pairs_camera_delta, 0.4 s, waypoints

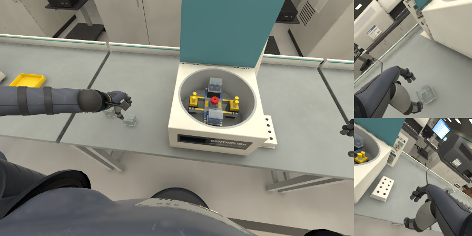R 481 66 415, 0 53 85, 35 -79 49, 50, tips 15 14 124, 24 78 125, 6 80 125, -10 41 66, -22 39 59. L -234 -35 676, 0 52 85, -18 84 -52, 59, tips 15 -9 124, 23 -83 125, 6 -84 125, -10 -40 66, -21 -39 60. Base. Camera 667, 0 -53 -85

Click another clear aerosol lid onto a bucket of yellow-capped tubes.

R: position x=+0 y=+0 z=+0 thumb thumb_x=+0 thumb_y=-1 thumb_z=+0 index index_x=+0 index_y=+0 index_z=+0 middle middle_x=+0 middle_y=+0 middle_z=+0 ring ring_x=+0 ring_y=+0 ring_z=-1 little little_x=+0 little_y=+0 little_z=+0 | L: position x=-1 y=+33 z=+50 rotation rx=+0.1 ry=-0.1 rz=+0.0 grip=+1 thumb thumb_x=+0 thumb_y=+0 thumb_z=+0 index index_x=-1 index_y=+0 index_z=+0 middle middle_x=+0 middle_y=-1 middle_z=+0 ring ring_x=+0 ring_y=+0 ring_z=+0 little little_x=+0 little_y=+0 little_z=+0 | base forward=+0 left=+0 turn_left=+0.0
